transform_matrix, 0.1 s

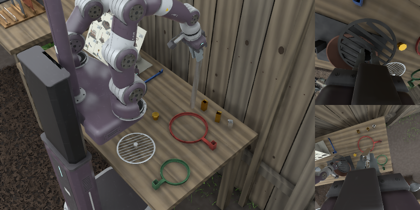R 393 -217 501, 29 -2 -96, -9 -100 0, 16. L 316 144 132, -1 0 -100, 14 -99 0, 19. Base. Camera -490 -964 1427, 46 51 -73, 74 -67 0
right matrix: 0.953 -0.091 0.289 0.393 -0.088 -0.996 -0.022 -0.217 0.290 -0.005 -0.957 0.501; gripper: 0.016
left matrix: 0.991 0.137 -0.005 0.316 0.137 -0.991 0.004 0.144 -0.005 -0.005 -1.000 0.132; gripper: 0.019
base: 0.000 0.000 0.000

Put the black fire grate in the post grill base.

right matrix: 0.952 -0.091 0.292 0.392 -0.088 -0.996 -0.022 -0.217 0.293 -0.005 -0.956 0.503; gripper: 0.006
left matrix: 0.960 0.281 -0.006 0.281 0.281 -0.960 0.003 0.159 -0.005 -0.004 -1.000 0.124; gripper: 0.000
